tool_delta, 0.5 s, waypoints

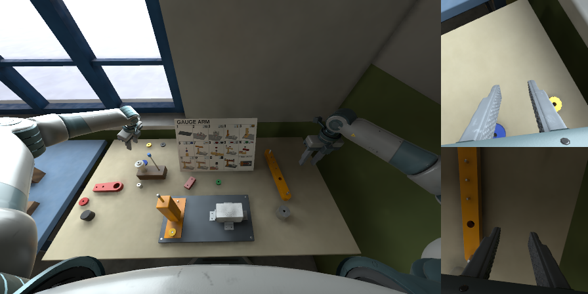R 420 594 399, 0 100 0, 100 0 2, 46. L -519 654 565, -41 91 13, 29 0 96, 44. Base. Head 0 50. Camera 734, 0 77 64, 100 0 0

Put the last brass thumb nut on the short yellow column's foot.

R499500500500500500500 L500500500500500500500 B559448499 E500500
